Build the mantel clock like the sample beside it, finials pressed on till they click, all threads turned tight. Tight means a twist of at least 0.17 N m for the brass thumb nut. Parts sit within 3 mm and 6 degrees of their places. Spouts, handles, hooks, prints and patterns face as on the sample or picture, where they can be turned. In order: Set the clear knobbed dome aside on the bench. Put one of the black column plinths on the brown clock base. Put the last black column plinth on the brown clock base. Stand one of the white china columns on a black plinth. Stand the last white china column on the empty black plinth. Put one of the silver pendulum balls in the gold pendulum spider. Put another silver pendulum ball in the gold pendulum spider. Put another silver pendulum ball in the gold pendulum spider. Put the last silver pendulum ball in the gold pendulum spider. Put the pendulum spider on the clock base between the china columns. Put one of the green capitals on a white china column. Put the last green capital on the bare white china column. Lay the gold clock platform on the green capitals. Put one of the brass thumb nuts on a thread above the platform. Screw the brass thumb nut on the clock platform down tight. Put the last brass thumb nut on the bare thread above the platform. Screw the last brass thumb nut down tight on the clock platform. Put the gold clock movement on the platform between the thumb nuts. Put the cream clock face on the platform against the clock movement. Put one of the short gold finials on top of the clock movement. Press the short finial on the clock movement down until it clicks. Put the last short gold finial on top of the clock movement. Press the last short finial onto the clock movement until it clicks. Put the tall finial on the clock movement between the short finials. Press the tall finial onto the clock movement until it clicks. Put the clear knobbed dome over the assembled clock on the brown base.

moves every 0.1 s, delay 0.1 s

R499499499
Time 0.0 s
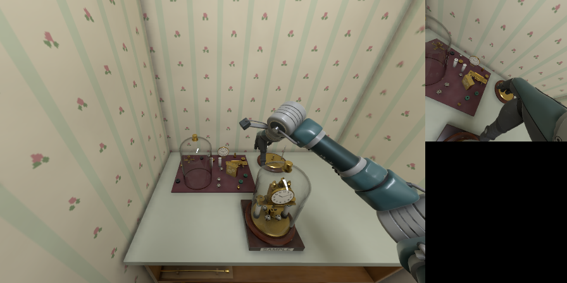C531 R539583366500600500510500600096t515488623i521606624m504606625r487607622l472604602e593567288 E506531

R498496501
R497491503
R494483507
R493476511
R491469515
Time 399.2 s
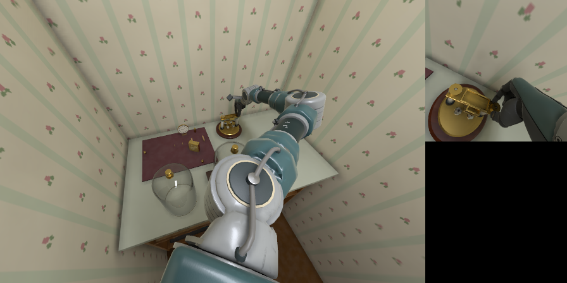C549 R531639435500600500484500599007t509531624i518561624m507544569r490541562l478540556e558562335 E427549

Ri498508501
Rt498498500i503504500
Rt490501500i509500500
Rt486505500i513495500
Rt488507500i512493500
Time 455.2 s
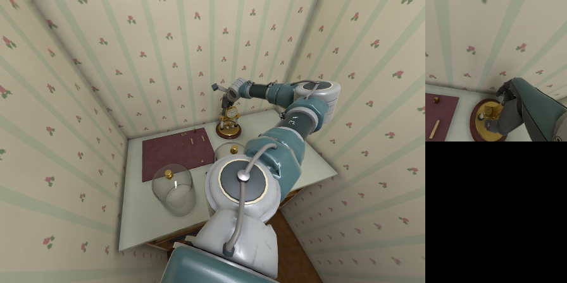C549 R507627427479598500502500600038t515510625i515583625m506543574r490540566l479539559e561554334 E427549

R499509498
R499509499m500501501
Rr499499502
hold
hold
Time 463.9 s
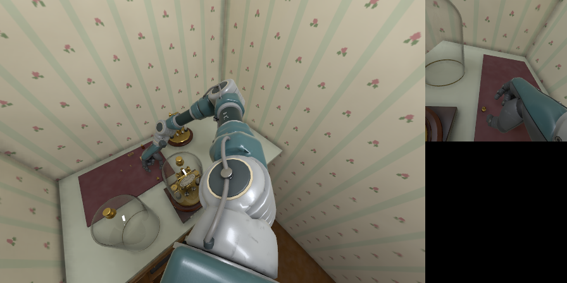C549 R420657341511594467405500469023t515520624i515574625m506544574r490540566l479539560e505565356 E427549

R501506488
hold
hold
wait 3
R502498499
hold
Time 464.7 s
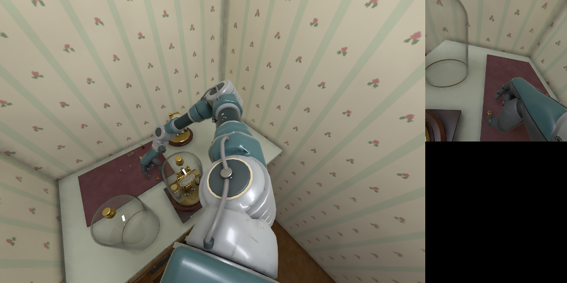C549 R420659337511594467405500469023t515520624i515574625m506544574r490540566l479539560e503566356 E427549

hold
hold
R501507499t500503500i500498500
R502515499t500505500i500496500
R502520499
R501518499t500504500i500496500
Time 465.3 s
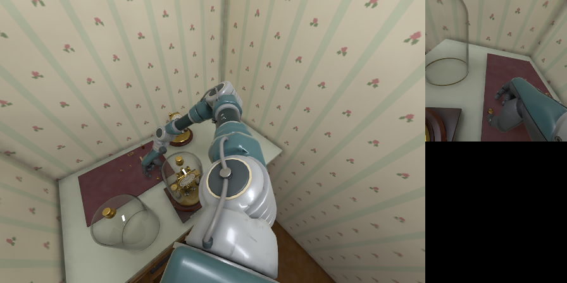C549 R420662338511594467405500469020t515522624i515572625m506543574r490540566l479539560e503567356 E427549

R501512499t500504500i499496500
Ri499496500
Rt500500501i500498500
Rt500504499i500496499m500500499r500500499l500500499
Rt500502500i500497500m501500500r500499500l501500500
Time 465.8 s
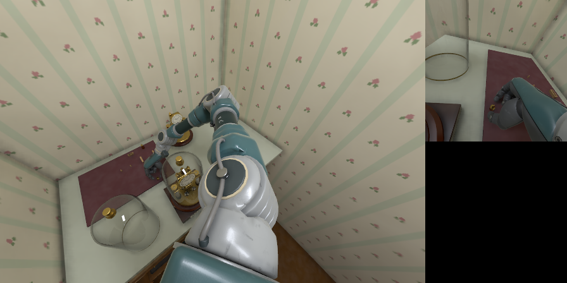C549 R420667338511594467405500469013t515527625i515567625m506543574r490540566l479539560e501570355 E427549

Rt500505500i500496500
Rm500500501
Rt500504500i501496500
Rt500505500i501496500r500501500
Rt500505500i500496500
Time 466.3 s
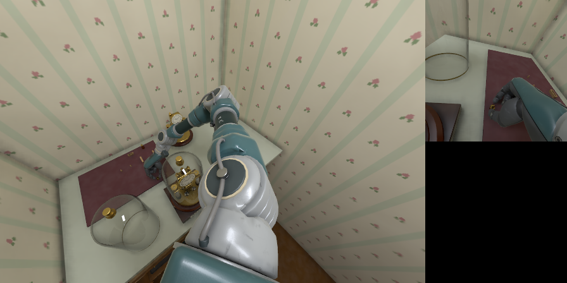C549 R420667338511594467405500469005t515533625i516562625m506543575r490540566l479539560e501570355 E427549

Rt500505500i500496500
Rt500505500i500496500
Rt500501499i500499499
Rt500505498i501495498m500500498r500500498l500500499
Rt500507497i501493497m500500497r500500497l500500497
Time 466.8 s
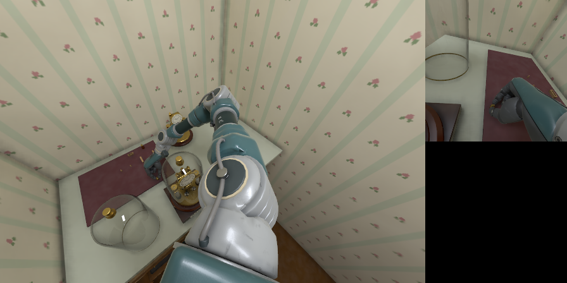C549 R420667338511594467405500469000t515537625i516559625m506543575r490540566l479539560e501570355 E427549

Ri501494498
Rm500500497r500500497l501500497
Rt501506498m500500497r500500497
Rm500500497l501500498
R501498498m500500497r500500497l500500498
